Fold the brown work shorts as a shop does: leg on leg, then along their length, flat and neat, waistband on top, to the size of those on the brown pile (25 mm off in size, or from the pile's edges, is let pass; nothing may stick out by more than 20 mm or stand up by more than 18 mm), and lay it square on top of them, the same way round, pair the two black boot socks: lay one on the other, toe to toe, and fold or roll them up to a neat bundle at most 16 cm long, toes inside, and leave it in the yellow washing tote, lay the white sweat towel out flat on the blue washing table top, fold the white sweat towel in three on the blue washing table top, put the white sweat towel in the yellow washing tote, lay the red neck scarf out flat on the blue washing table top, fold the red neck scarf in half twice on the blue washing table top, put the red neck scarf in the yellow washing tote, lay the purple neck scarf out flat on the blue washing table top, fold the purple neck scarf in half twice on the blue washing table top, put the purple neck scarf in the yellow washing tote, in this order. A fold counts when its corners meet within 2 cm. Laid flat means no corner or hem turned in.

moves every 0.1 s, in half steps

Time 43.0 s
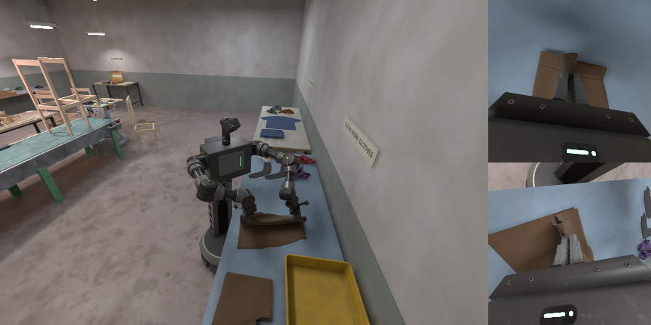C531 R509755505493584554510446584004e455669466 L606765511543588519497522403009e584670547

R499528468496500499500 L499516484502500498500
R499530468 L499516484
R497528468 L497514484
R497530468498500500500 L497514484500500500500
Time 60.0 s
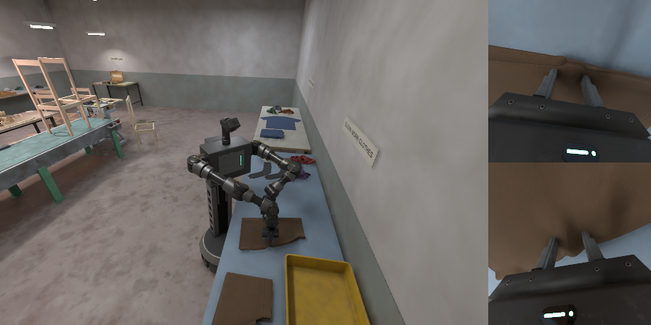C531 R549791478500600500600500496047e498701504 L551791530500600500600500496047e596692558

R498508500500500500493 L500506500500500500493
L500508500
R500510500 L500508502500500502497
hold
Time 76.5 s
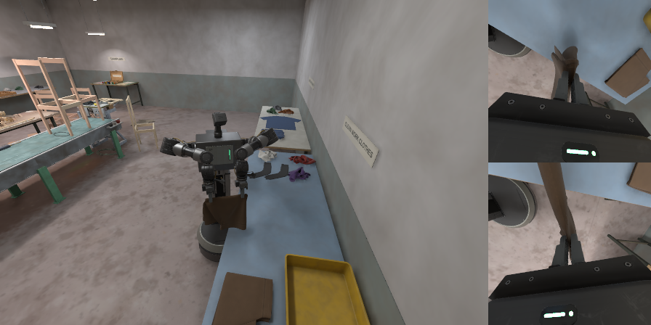C531 R448717501503599487522487403007e393633525 L499717512503599488521487403008e545629559

B452503435
R504500499 B457503441
L504502497 B465502452
B475501467
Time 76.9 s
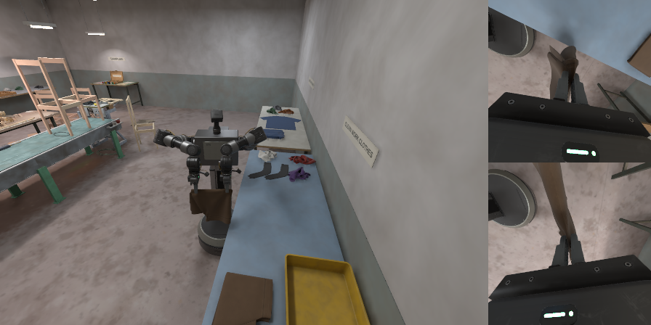C531 R423716521501599487506487401007e371633556 L475716524501599487505487401008e527629562

R505500495 L508502497 B484501479
B494501490
R505502495 B505500489
L503502495 B516500475
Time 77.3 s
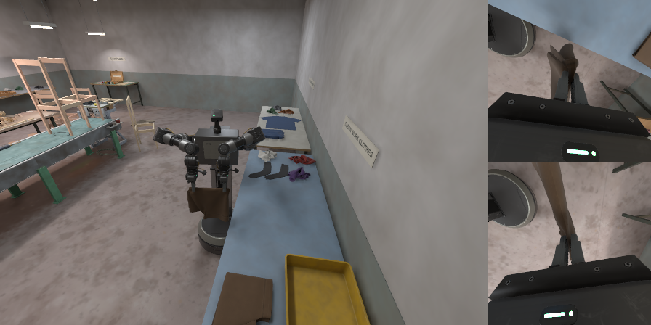C531 R419716523500599487502487401007e367633562 L471716524500599487501487401008e523629562

L497502494 B526500457
R491504493 B534499443
R489502496 B540498433
L494500499 B544497427
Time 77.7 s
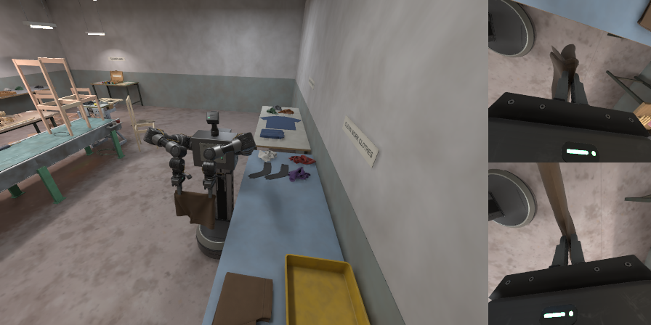C531 R394716514498599487485487402007e352633562 L446717506498599487485487402008e507629538

B544497428
B542497433
B537498441
B530498451
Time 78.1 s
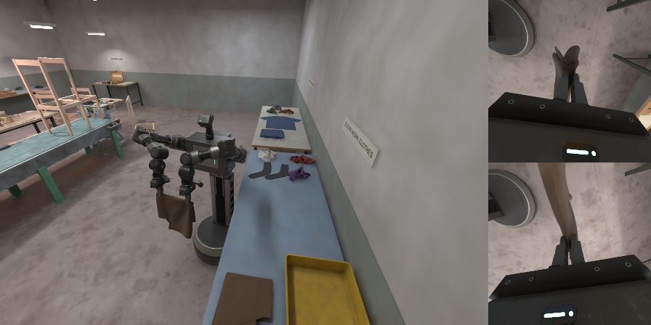C531 R366717510496599488467487407007e333633565 L415717492496599488467487407008e479629511

B520499466
R505496505 L505494505 B511499483
L509494505 B505500496
R511496502 B505500502
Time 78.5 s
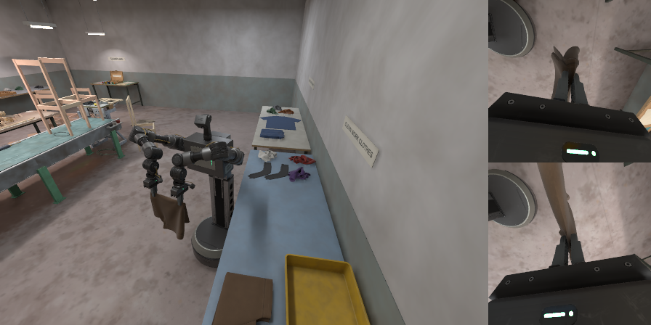C531 R358716510495599488462487408007e327633567 L407717490495599488462487408008e469629504

B510500502
B515500501
B521500500
R493502497 L495502497 B526500500
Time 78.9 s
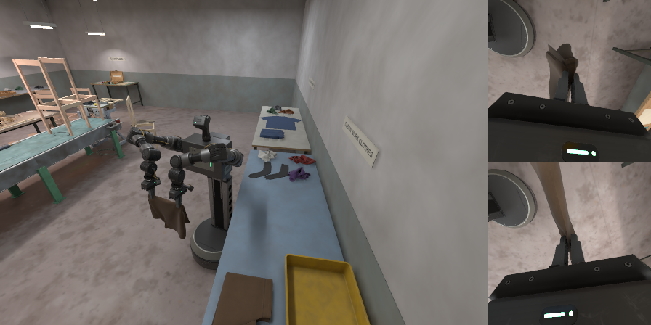C531 R356717503495599488463487408007e325633561 L404717483495599488462487408008e468629498

B531500500
B535500499
B539500499
B544500499
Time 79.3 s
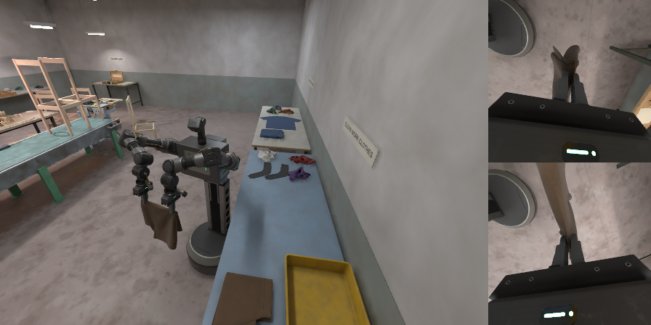C531 R350716489495599488462487408007e318633548 L398717469495599488462487408008e461629485

B548500499
B552500499
B555500500
B558500500
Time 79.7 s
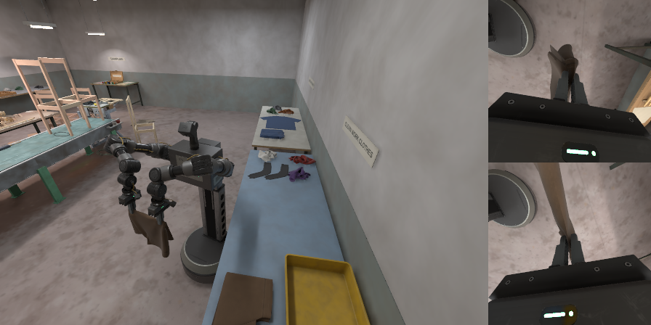C531 R340716468495599488462487408007e309633528 L388717448495599488462487408008e452629464

B561500499
B564500499
B566500500
B569500500
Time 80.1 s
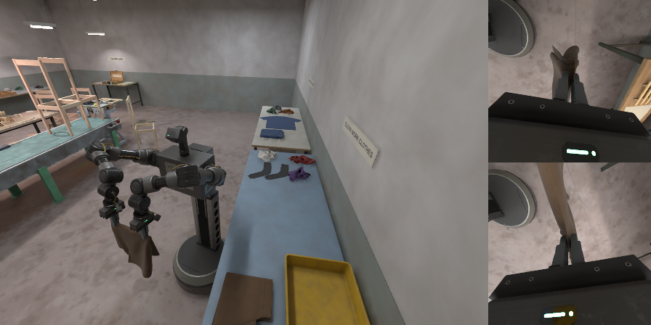C531 R328716443495599488462487408007e297633503 L376717423495599488462487408008e440629440

B570500499
B571499499
B573499499
B572500501
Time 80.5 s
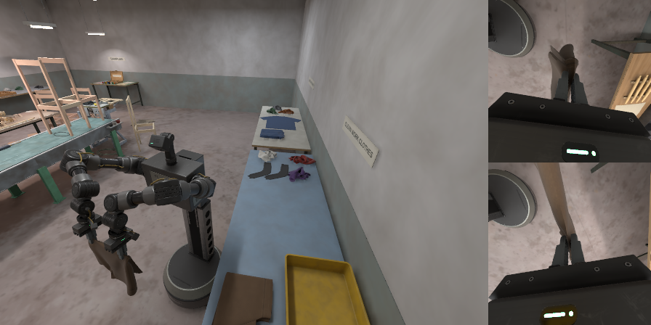C531 R314716415495599488462487409007e284633476 L362717395495599488461487409008e427629412

B573500502
B572500500
B573500499
B572500499
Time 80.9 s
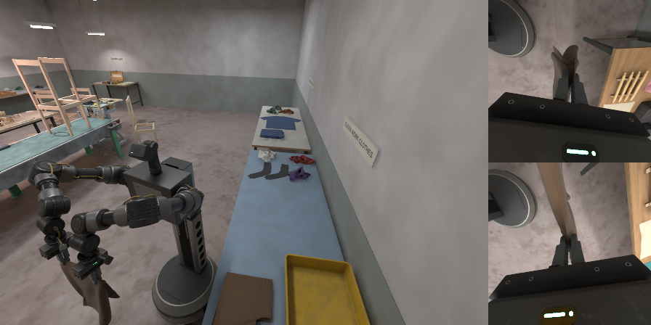C531 R301716386495599488462487409007e271633447 L349717366495599488462487409008e414629383

B571500499
B568500499
B567500500
B565500500
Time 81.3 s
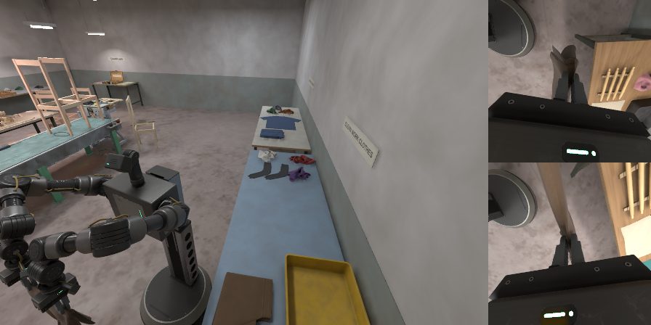C531 R288716359495599488462487409007e258633420 L336717339495599488461487409008e401629356

B561500499
B559500499
B556500499
B552500500
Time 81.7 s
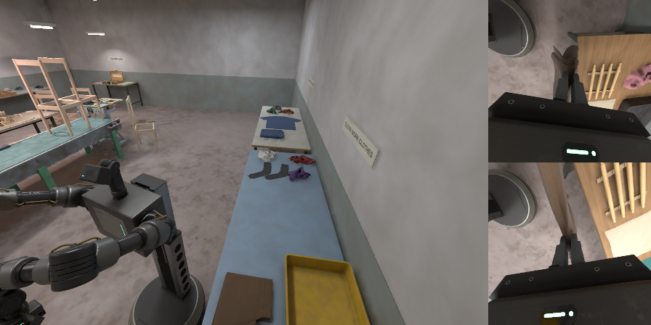C531 R277717337495599488461487409007e247633397 L325717317495599488461487409008e390629332

B549500500
B544500500
B541500499
B536500499
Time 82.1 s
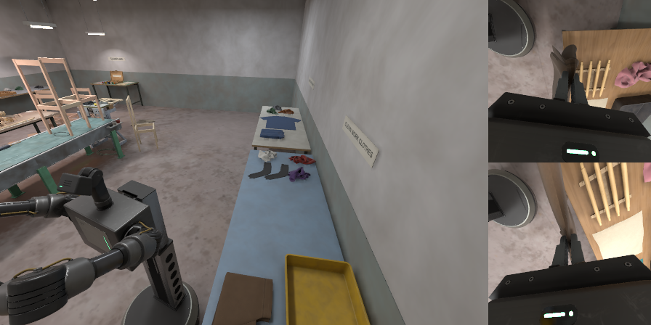C531 R269717320495599488461487409007e239633379 L317717300495599488461487409008e381629314

B531500500
B527500500
B522500500
B517500500
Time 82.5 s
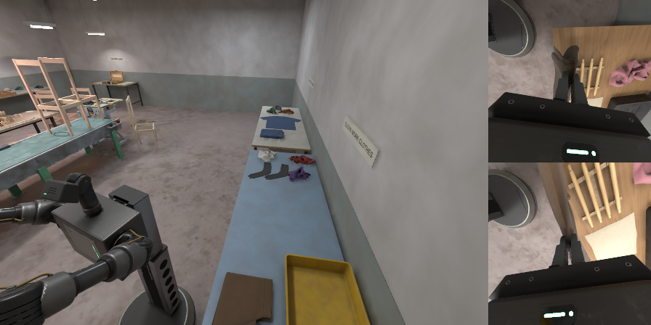C531 R265717310495599488461487409007e234633368 L313717290495599488461487409008e376629304

B512500500
B507500500
hold
B500500504
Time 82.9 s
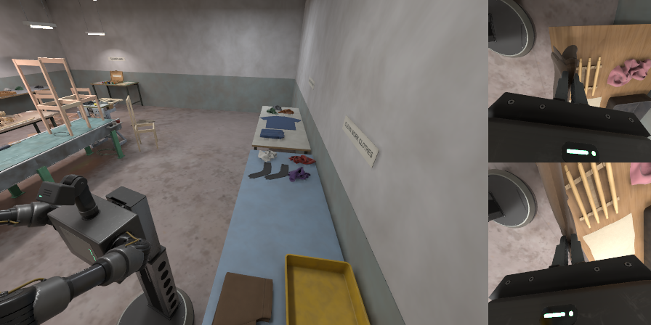C531 R263717308495599488461487409007e232633365 L312717287495599488461487409008e374629300

B500500510
B501500517
B501500524
R502500498 L504500497 B501500529
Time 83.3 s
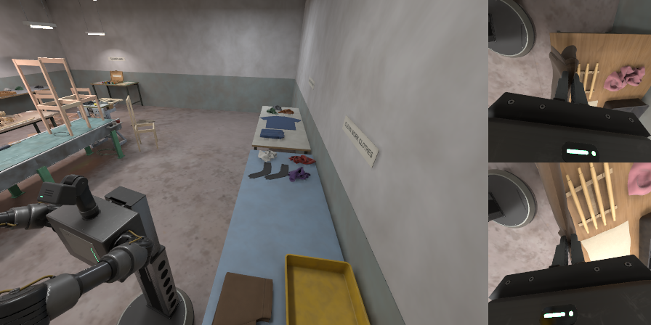C531 R270717303496599488467487407007e235633360 L319717286496599488466487407008e380629302

B502500534
R502498502 B502500540
B503500546
R502498500 B503500552
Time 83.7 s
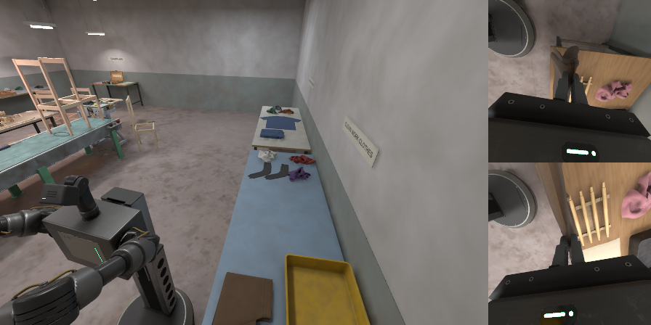C531 R285716294497599487478487403007e242633346 L336717283497599487478487403008e393629306

B503500556
L504500499 B503500560
R502498502 B504500564
B504500569
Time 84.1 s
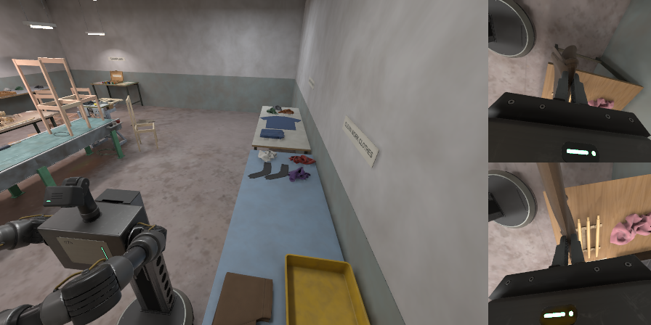C531 R309716283500599487497487401007e257633327 L362717282500599487496487401008e413629315

B504500571
B504500575
B505500578
B505500581
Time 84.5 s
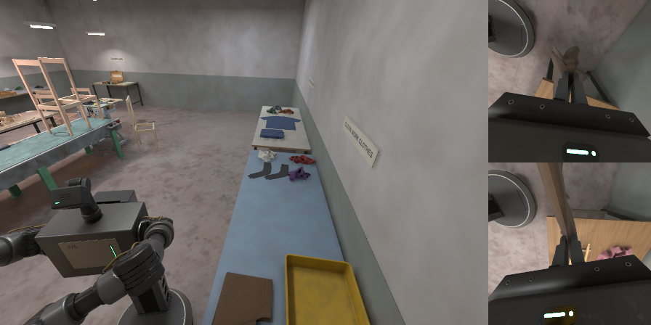C531 R341716276503599487519487403007e279633308 L392717287503599487519487403008e434629331

B505500583
B505500585
L501498504500498500500 B505500586
R500498502 B505500587
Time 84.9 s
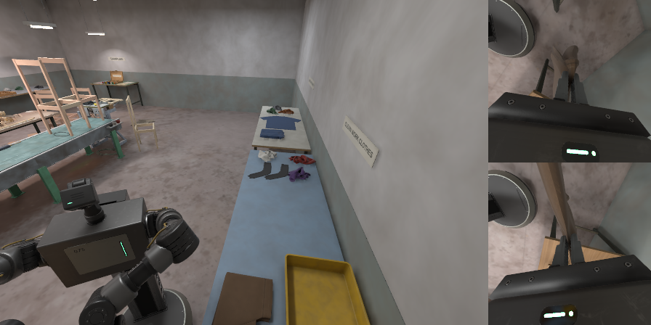C531 R377717278506599488543487411007e309633294 L424717301506599489543487411008e453629353

L500498502 B505500588
B505500586
B505500587
B505500584
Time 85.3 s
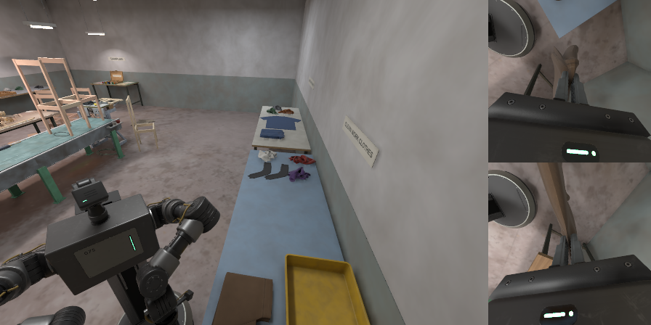C531 R412717289509599490564487425007e342633286 L451717323508599491565487425008e466629381

B505500584
B505500582
B505500578
B504500575
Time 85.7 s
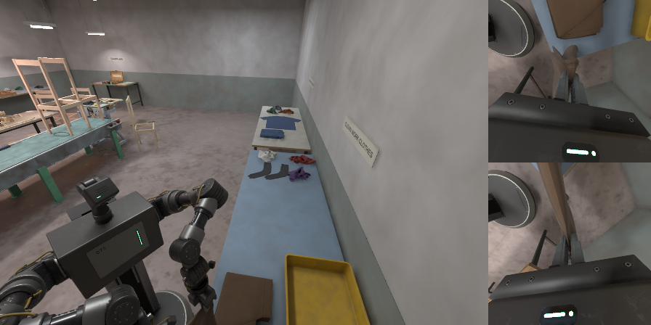C531 R441716307511599493581487442007e374633288 L471717349510599493581487443008e471629410

B504500574
B504500569
B504500565
L498498500 B504500560
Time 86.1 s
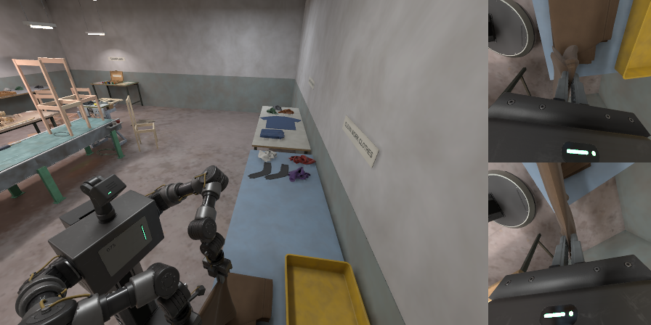C531 R461716327512599495591487460007e401633295 L482717375512599495591487460007e470629435

B504500555
B503500551
L498498498 B503500546
R496498499 B503500541
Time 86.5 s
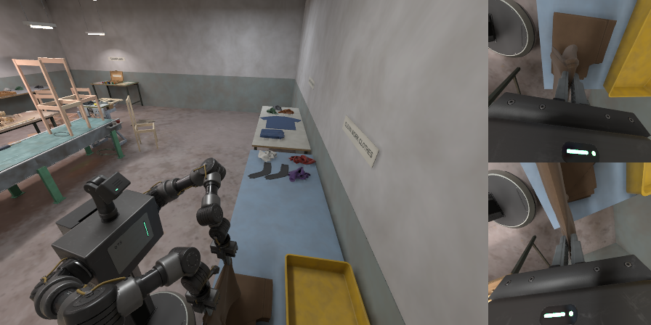C531 R474716344513599497596487474007e419633304 L487717394512599497596487474007e466629453

B502500535
B502500528
L500498498 B502500522
B501500517
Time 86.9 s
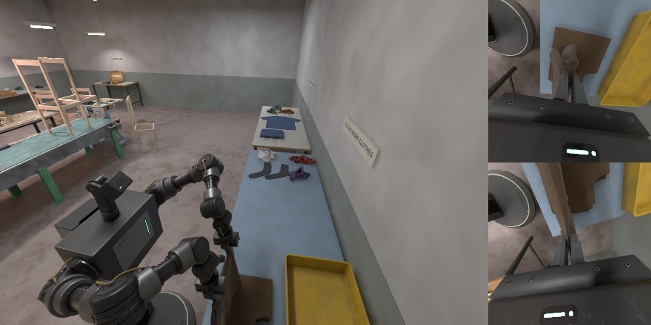C531 R479716354513599498597487482007e429633310 L488717405513599498598487482007e462629463

R499500496 L500498498 B500500511
L498498498
R498498498
hold
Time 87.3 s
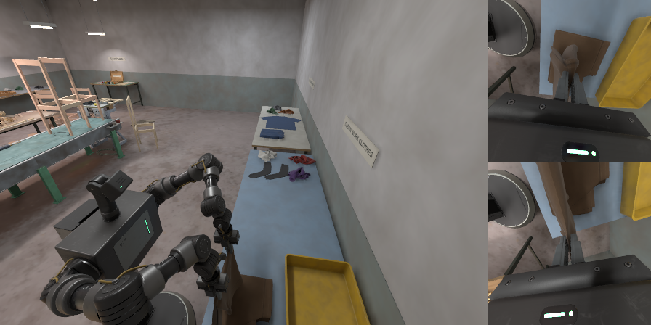C531 R480716355513599498598487483007e431633312 L488717407513599498598487483007e461629465

hold
hold
hold
hold
